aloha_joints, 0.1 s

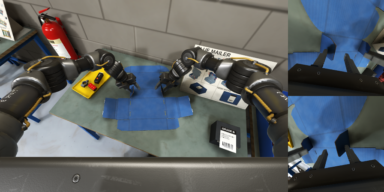R joints 66 18 -87 58 -59 5 -56, 594 -106 70, -1 44 -90, 2 -90 -44, 56. L joints 67 16 -91 62 -54 3 -47, 589 62 70, 2 -44 -90, 2 -90 44, 54. Torso joints 862. Base. Head 0 58. Camera 120 0 744, 53 0 -85, 0 -100 0
[1.173, 0.271, -1.595, 1.075, -0.941, 0.057, -0.815, 0.49, 1.155, 0.320, -1.515, 1.014, -1.035, 0.085, -0.982, 0.51, 0.862, 0.000, 0.000, 0.000, 0.001, 1.013]

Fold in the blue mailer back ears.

[1.243, 0.354, -1.605, 1.315, -1.104, -0.085, -0.651, 0.57, 1.210, 0.422, -1.519, 1.261, -1.172, -0.063, -0.829, 0.58, 0.862, 0.000, 0.000, 0.000, 0.002, 1.013]
